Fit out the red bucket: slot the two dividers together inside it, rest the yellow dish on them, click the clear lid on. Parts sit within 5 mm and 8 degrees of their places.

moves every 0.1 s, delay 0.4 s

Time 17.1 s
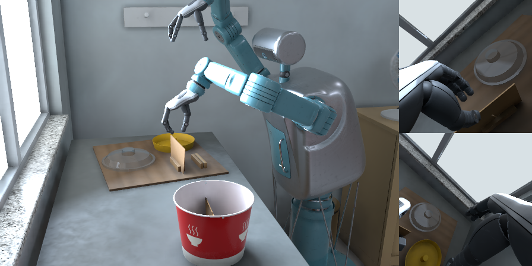C518 R490536633500600500402500480096t515488623i521606624m504606625e527534692 L480610592500600500594500534024t515473624i524434625m506434625e540566537

L500509500t500493498i499503499m500503499
L500503500t500501500i499500500m500500501
Lt500494498i500504499m499504499
Lt500502502i501500501m500501501
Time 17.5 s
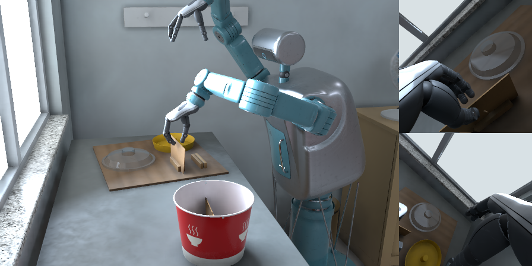C518 R490536633500600500402500480096t515488623i521606624m504606625e527534692 L480619592500600500594500535016t515469624i524438625m506438625e539569536

Lt500499501i501503500m500505500
Lt500500502i500503501
Lt500496500i500505500m500505500
Lt500495500i500505500m500505500
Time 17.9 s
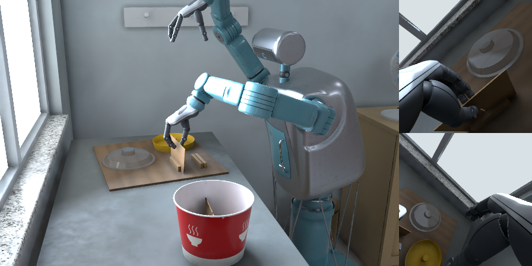C518 R490536633500600500402500480096t515488623i521606624m504606625e527534692 L480621592500600500594500535011t516466623i523440625m506440625e539570536

Lt500494500i500506500m500505500
Lt500495500i500505500m500504500
Lt500499499i500501499m500501499
Lt501491496i499503498m500504497
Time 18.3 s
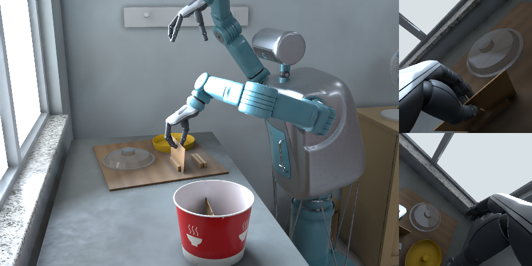C518 R490536633500600500402500480096t515488623i521606624m504606625e527534692 L480621592500600500594500535005t516464625i524444625m506445625e539570536

Lt501483493i498506497m499508495
Lt502479492i497508497m499509495
Lt502481492
Li498509496m499510495
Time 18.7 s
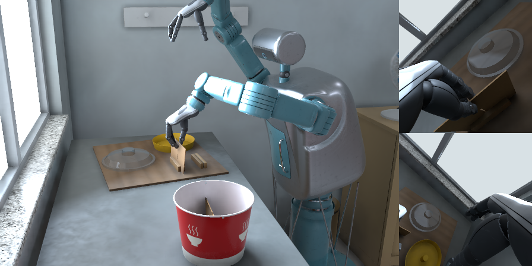C518 R490536633500600500402500480096t515488623i521606624m504606625e527534692 L480620592500600500594500535000t515462625i524447625m506447626e539570536

hold
Lt502482493
hold
L500495500
L500487500
L500478500
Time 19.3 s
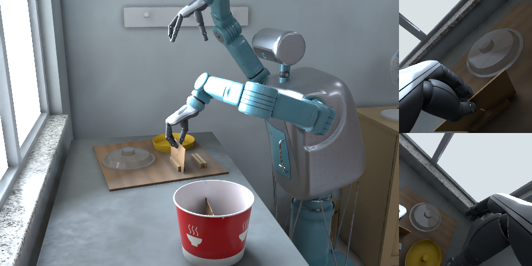C518 R490536633500600500402500480096t515488623i521606624m504606625e527534692 L480621592500600500594500535000t515460624i524448625m507448625e539570536

L500472500
L500472500
L500476500e505488502
L500484501e504490502
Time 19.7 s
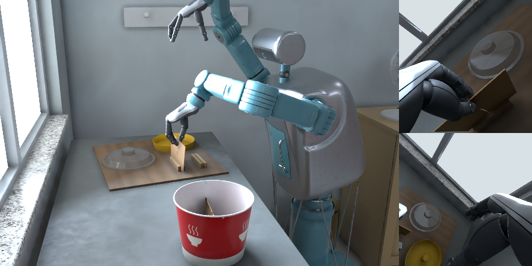C518 R490536633500600500402500480096t515488623i521606624m504606625e527534692 L480616592500600500594500535000t515460624i524448625m507448625e540568536

hold
L500499500
hold
Lt502481492i498507497
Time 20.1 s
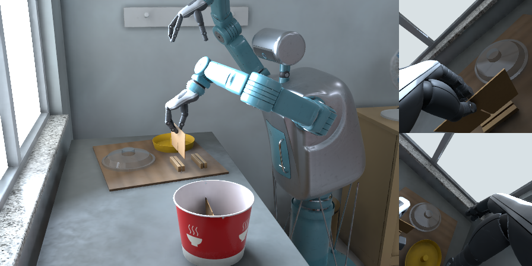C518 R490536633500600500402500480096t515488623i521606624m504606625e527534692 L480606592500600500594500535000t515460624i524448625m507448625e542563538

L500499498
L500495489500496500500
L500491476500492500500
L501486462500488500500
L501482452500485500500
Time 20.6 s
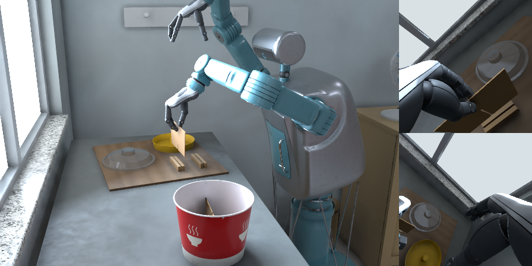C518 R490536633500600500402500480096t515488623i521606624m504606625e527534692 L480605592500600500594500535000t515460624i524448625m507448625e542563538

L502481447500483500500e519495485
L503482446499482500500
L504483445499482500500
L505484445499482499500
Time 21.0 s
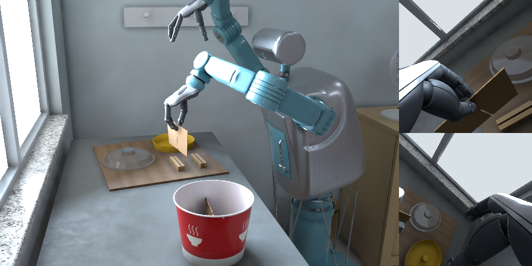C518 R490536633500600500402500480096t515488623i521606624m504606625e527534692 L480600577500600500587500549000t515460624i524448625m507448625e547563532

L506485445499482499500
L507486445499483500500e515499490
L509488445499483500500e514499491
L510489445499482500500e513500492
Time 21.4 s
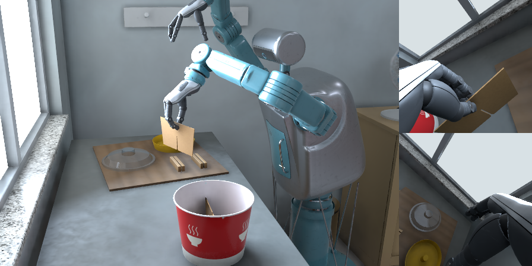C518 R490536633500600500402500480096t515488623i521606624m504606625e527534692 L482593554501600500571500570000t515460624i524448625m507448625e554562526

L511491445499482500500e511501493
L512492445499483500500e510502493
L514493444499483500500e508502494
L515494444499482500500e508502495
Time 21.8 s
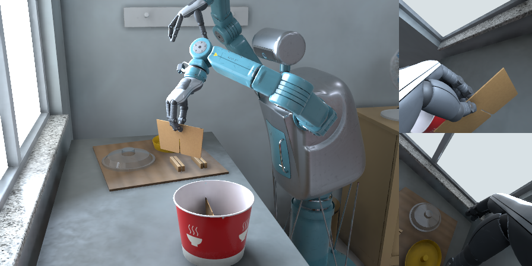C518 R490536633500600500402500480096t515488623i521606624m504606625e527534692 L485587531501600500551500586000t515460624i524448625m507448625e560562522

L516496445499482500500e506502496
L517498446499483500500e504503496
L519499446499483500500e503503497
L519500447499483499500e500501500
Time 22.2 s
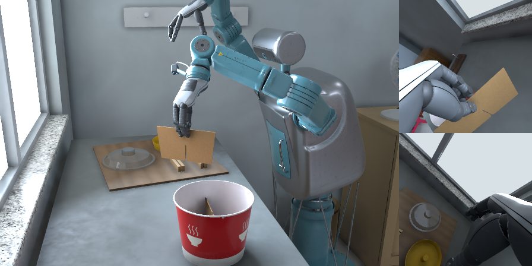C518 R490536633500600500402500480096t515488623i521606624m504606625e527534692 L491584507501600499527500596000t515460624i524448625m507448625e564563519

L519501449499483499500
L519502452498484500500
L516503461498487500500
L512502472499491500500
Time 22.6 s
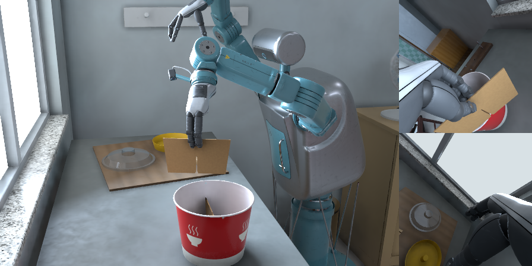C518 R490536633500600500402500480096t515488623i521606624m504606625e527534692 L499584484502600500502500600000t515460624i524448625m507448625e565564518

L506501486499495500500
hold
L499500500
hold
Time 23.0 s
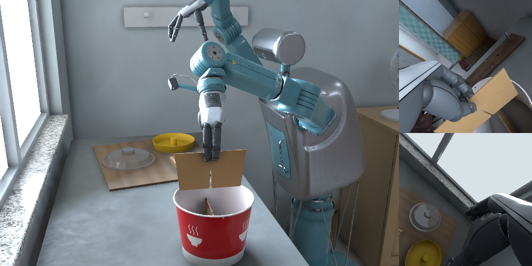C518 R490536633500600500402500480096t515488623i521606624m504606625e527534692 L506585468503600499483501599000t515460624i524448625m507448625e563565519

hold
L500511501499500500500
L500523501498500500500
L501529501
L501527501499501500500
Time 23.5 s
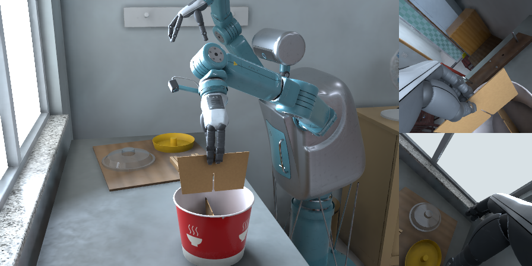C518 R490536633500600500402500480096t515488623i521606624m504606625e527534692 L506585467503600499481502598000t515460624i524448625m507448625e562565520

L500522501e507508493
L500517500e505504496
L500516500
L500518500
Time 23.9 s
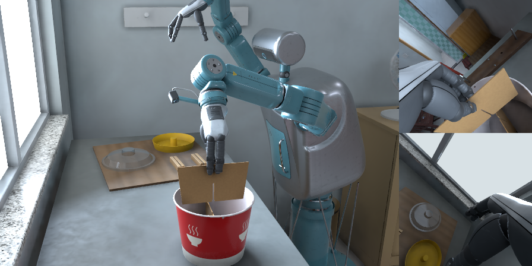C518 R490536633500600500402500480096t515488623i521606624m504606625e527534692 L506594467503600496482504598000t515460624i524448625m507448625e567571515

L500520500
L500520500t503482492m498511494
L500519500
L500517500
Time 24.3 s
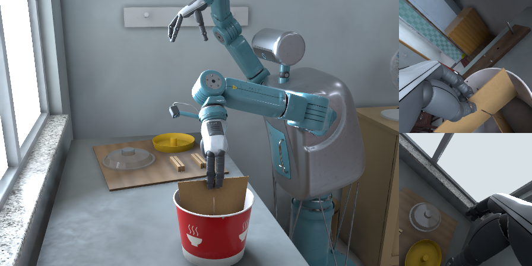C518 R490536633500600500402500480096t515488623i521606624m504606625e527534692 L506602467503600496482505598000t515460624i524448625m507448625e569573513

L499513499m501509495
L499510499
L500510500
L500511500
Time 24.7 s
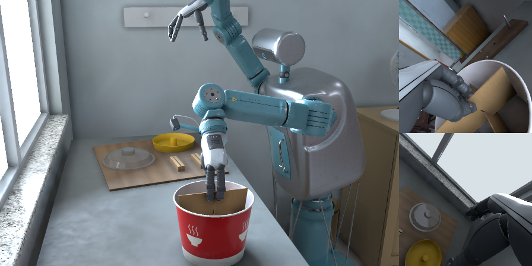C518 R490536633500600500402500480096t515488623i521606624m504606625e527534692 L506610467503600496482504598000t516460624i524448625m504449624e571577511

L500508500
hold
hold
hold
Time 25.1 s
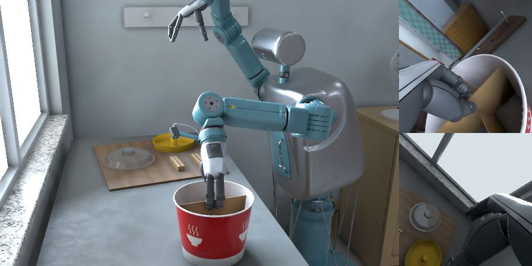C518 R490536633500600500402500480096t515488623i521606624m504606625e527534692 L506614467503600496482504598000t516460624i524447625m505449624e571578511

Lt500491497i499504499m500504498
Lt500501500i500501500m500501500
Li500499500m500499500
Lt500501500i500498500m500499500
Lt500501500i500497500m500498500
Lt500502500i500497500m500497500
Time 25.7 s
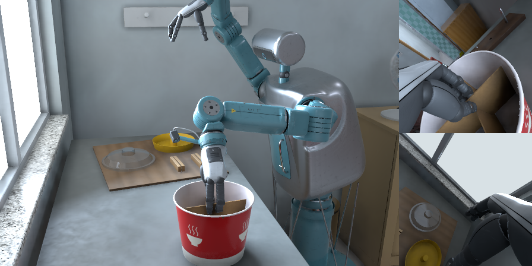C518 R490536633500600500402500480096t515488623i521606624m504606625e527534692 L506615467503600496482504598000t516460624i524447625m505449625e571579511

Lt500506500i500494500m500492500
Lm501493500
Lt499503500
Lm501498500
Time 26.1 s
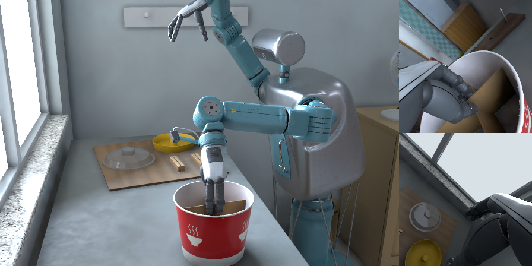C518 R490536633500600500402500480096t515488623i521606624m504606625e527534692 L506615467503600496482504598002t516463624i524445625m505447625e571579511

L500493500501498500500
L500481500502495501500
L502480504502493502500
L505490512502493502500
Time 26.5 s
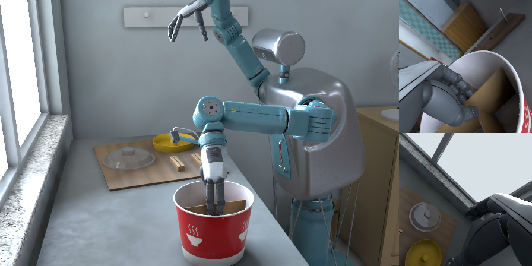C518 R490536633500600500402500480096t515488623i521606624m504606625e527534692 L506615467503600496482504598013t515467624i524439625m506440625e571579511

L505503513502494502500
L503513507e506501498
L501517501
L500518500i499500500m500499501
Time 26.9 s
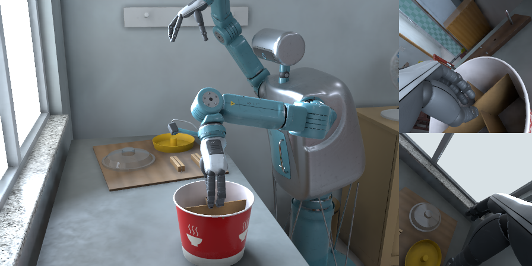C518 R490536633500600500402500480096t515488623i521606624m504606625e527534692 L507609468501600499475502597013t515467624i524439625m506439625e570576512

L500515500
hold
Li500499500
hold
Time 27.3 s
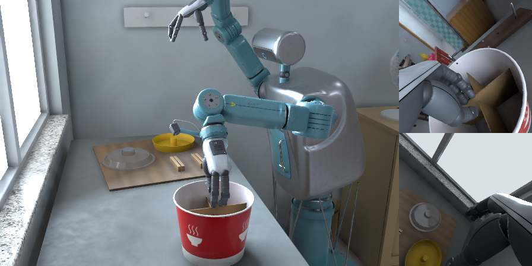C518 R490536633500600500402500480096t515488623i521606624m504606625e527534692 L508614471500600500471500596013t515467624i524439625m506439625e571578511

Lm501498501
L500502499
L500492499m501497501
L500479500t500504500i500496500m501493501
L496465505500502500500t500509500i500491500m500490500
L490460512500504500500t500514500i500486500m499487499
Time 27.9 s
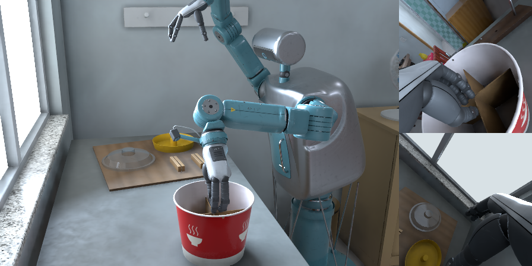C518 R490536633500600500402500480096t515488623i521606624m504606625e527534692 L508616471500600500471500596013t515467624i524439625m506440625e572578511

L478470523500509500500t500512500
L469484533500514500500m500494500
L464494539500517500500e484492510
L464497541500518500500e484491511
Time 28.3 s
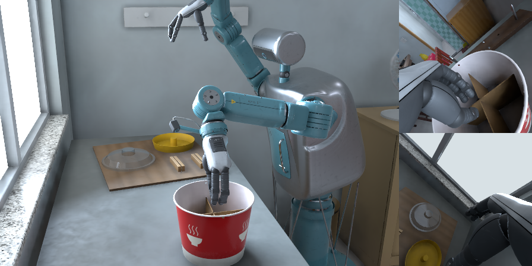C518 R490536633500600500402500480096t515488623i521606624m504606625e527534692 L507606472500600500473500596025t515473624i524433625m507432625e569574513

L464498542500518500500e482493512
L465499543500517500500e482494513
L467500544500517500500
L470500545500517500500
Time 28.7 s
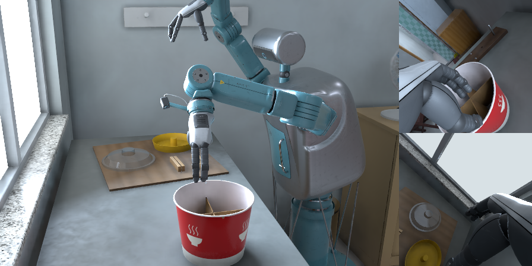C518 R490536633500600500402500480096t515488623i521606624m504606625e527534692 L494599486500600500493500600043t515482624i524424625m507424625e562570518

L471501546500517500500
L472503548501517501500
L475504549501517501500e486497513
L477503549500517500500e485496515
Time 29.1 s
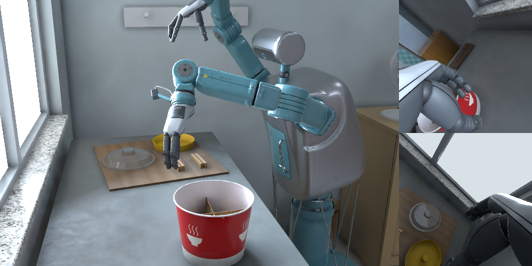C518 R490536633500600500402500480096t515488623i521606624m504606625e527534692 L480599504500600500518500598044t515482624i524424625m507424625e554568523

L479503550500517500500e485498515
L481505551501517500500e485499515
L484506552501517500500e487500514
L486506553500517500500e487500515
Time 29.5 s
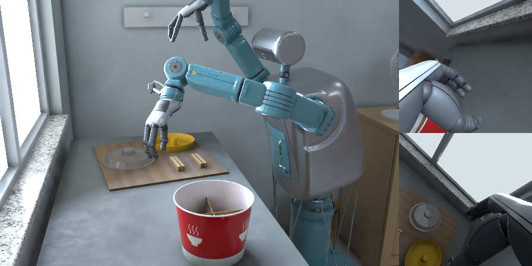C518 R490536633500600500402500480096t515488623i521606624m504606625e527534692 L468600525500600500542500591044t515482624i524424625m507424625e547567529

L489507553500517500500e486500516
L491508554500517500500e488501515
L494508554501517500500e489502514
L496507554501517501500e489501515
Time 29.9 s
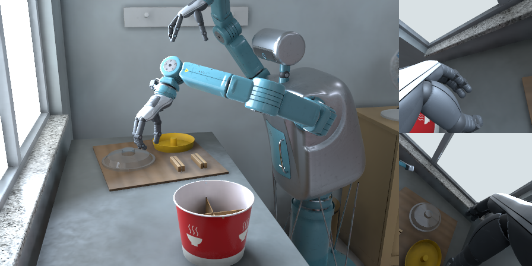C518 R490536633500600500402500480096t515488623i521606624m504606625e527534692 L461602547500600500563500577044t515482624i524424625m507424625e541566536

L499508553500517500500e490500515
L501510554500517500500
L504510554501517500500
L506510553501517500500
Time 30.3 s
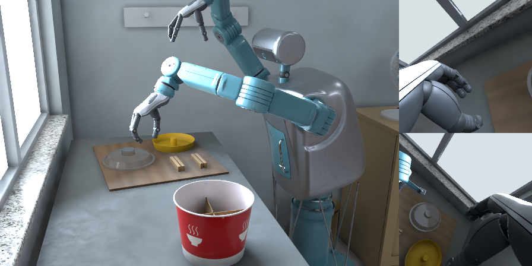C518 R490536633500600500402500480096t515488623i521606624m504606625e527534692 L457605569500600500580500559044t515482624i524424625m507424625e536567542

L508511553500517500500
L510511553500517500500e491502518
L512511552500517500500e491501520
L513511551501517500500e492502519
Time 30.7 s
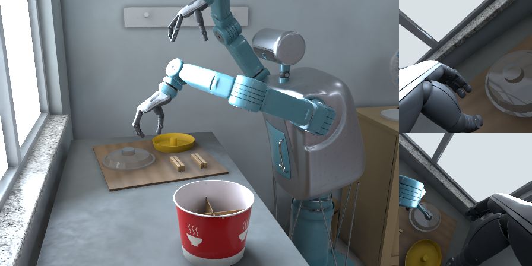C518 R490536633500600500402500480096t515488623i521606624m504606625e527534692 L458609592500600500593500538044t515482624i524424625m507424625e532568549

L515512551501517500500
L517512551500517500500
L517512549500517500500
L517511545501516500500
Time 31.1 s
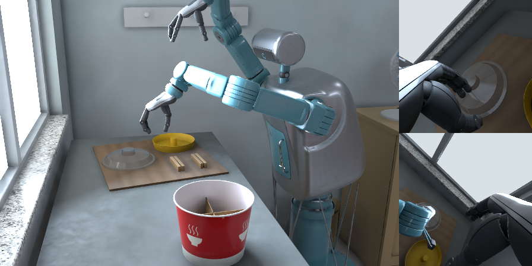C518 R490536633500600500402500480096t515488623i521606624m504606625e527534692 L463614614500600499599500514044t515482624i524424625m507424625e528569557

L514509536501512500500e495503518
L510506526500508500500
L504503513500505500500
L501501504
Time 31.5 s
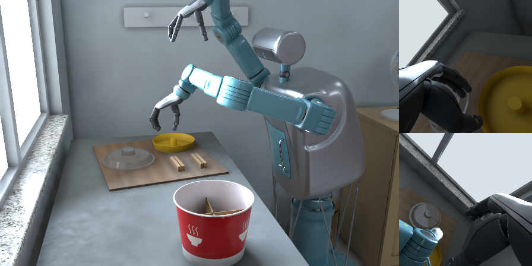C518 R490536633500600500402500481096t515488623i521606624m504606625e527534692 L470619635500600500599500489044t515482624i524424625m507424625e524572566

hold
hold
hold
L500510499t500495500i500505500m500505500
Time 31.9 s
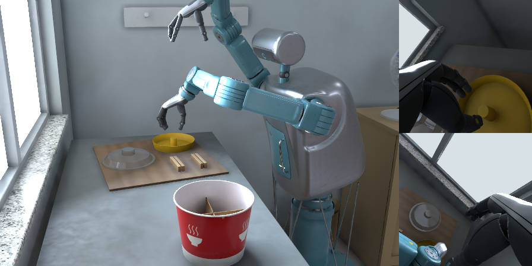C518 R490536633500600500402500480096t515488623i521606624m504606625e527534692 L473621645500600500597500478044t515482624i524424625m507424625e523572570

L501520499
L501526499t500498500i500501500m500501500
L501526499t501495500i500501500m500502500
L501523499t500501500m500501500
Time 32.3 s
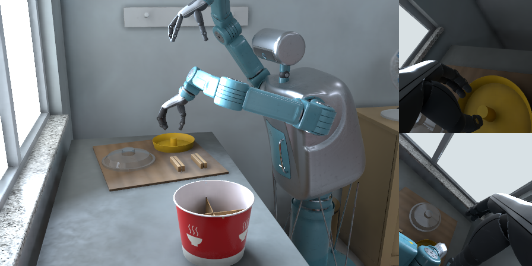C518 R490536633500600500402500480096t515488623i521606624m504606625e527534692 L473623645500600500597500478042t515482624i524425625m507425625e523573570

L500517499t500497500i500503500m500503500
L500509500t500501500i500501500m500501500e500501500
hold
Lm500499500
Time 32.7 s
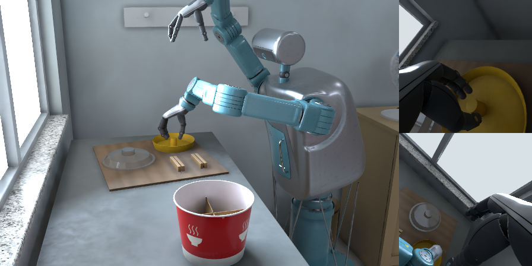C518 R490536633500600500402500480096t515488623i521606624m504606625e527534692 L474633644500600500598500478034t515477624i524428625m507428625e522579569

Lt500498500i500502500m500503500
Lt500496500i500504500m500505500
Li500504500
Lt500496500i500504500m500505500
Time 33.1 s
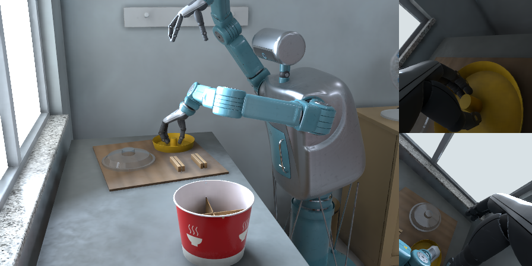C518 R490536633500600500402500480096t515488623i521606624m504606625e527534692 L474635644500600500598500478034t515478624i524429625m507429625e522579569

Lt500497500i500504500m500505500
Lt500497500i500504500m500505500
Lt500501500i500505500m500501500
Li500505500
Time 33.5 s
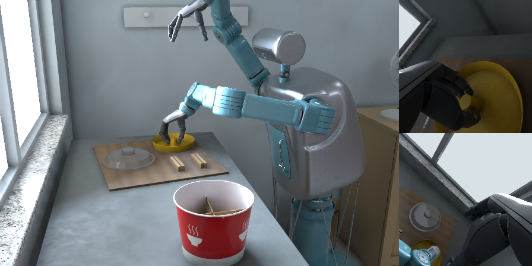C518 R490536633500600500402500480096t515488623i521606624m504606625e527534692 L474635644500600500598500478025t515474624i524433625m507434625e522579569

Lt500499500i500500499m500502499
Lt500494499i500500499m499504499
Lt501490498i499501499m499505498
Lt501492499m500503499
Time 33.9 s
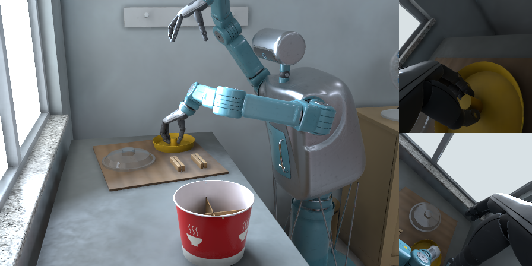C518 R490536633500600500402500480096t515488623i521606624m504606625e527534692 L474635644500600500598500478022t515474624i524438626m507437626e522579569

Li499503500m500504499
hold
Lt500493498
Li500503499m500504498
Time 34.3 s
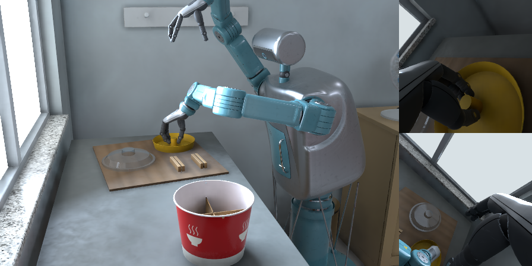C518 R490536633500600500402500480096t515488623i521606624m504606625e527534692 L474635644500600500597500478020t515472624i523437625m506438625e522579569

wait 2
L500492500t500492498
L500482500
L500473500
L500471500m500505498
L500474500
L500480500t500491498i499503499
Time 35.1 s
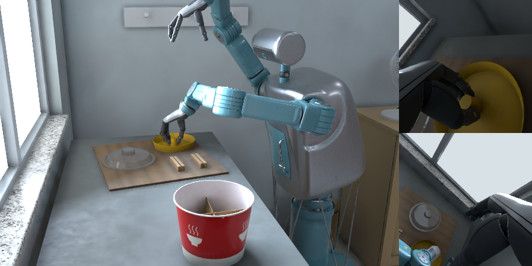C518 R490536633500600500402500480096t515488623i521606624m504606625e527534692 L474633644500600500597500478020t515472624i524437625m507438625e522577569

L500489500
hold
Li500504499
hold
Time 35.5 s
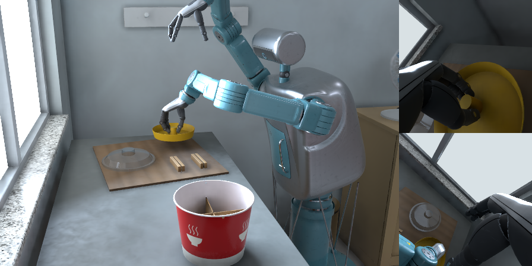C518 R490536633500600500402500480096t515488623i521606624m504606625e527534692 L474622644500600500598500478019t515472624i524437625m507438625e523573569

Lt500490498
L501499494500499500500
L503496482500497500500e505493485
L506491468500495500500
